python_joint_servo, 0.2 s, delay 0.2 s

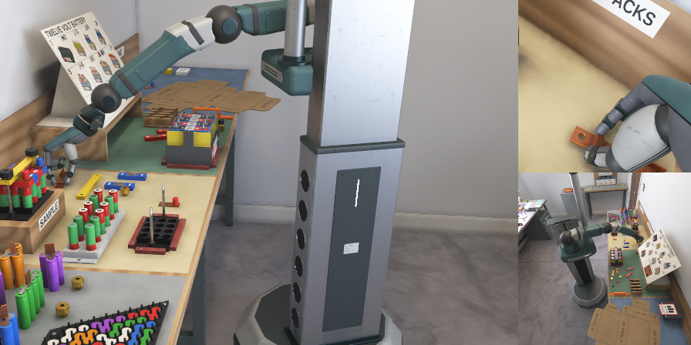R joints -95 87 39 14 25, -38 777 837, -26 7 -96, 25 97 0, 7, tips 15 31 124, 16 62 125, 7 44 67. Torso joints 746. Base. Camera -1500 742 1431, 88 -30 -37, -31 -95 4
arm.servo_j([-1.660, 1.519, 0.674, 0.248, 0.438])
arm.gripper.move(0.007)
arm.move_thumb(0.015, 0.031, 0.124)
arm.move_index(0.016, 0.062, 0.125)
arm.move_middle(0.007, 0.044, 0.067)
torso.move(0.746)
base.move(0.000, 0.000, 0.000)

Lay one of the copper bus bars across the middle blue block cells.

arm.servo_j([-1.673, 1.252, 1.113, 0.083, 0.440])
arm.gripper.move(0.000)
arm.move_thumb(0.015, 0.037, 0.122)
arm.move_index(0.017, 0.055, 0.123)
arm.move_middle(0.007, 0.045, 0.063)
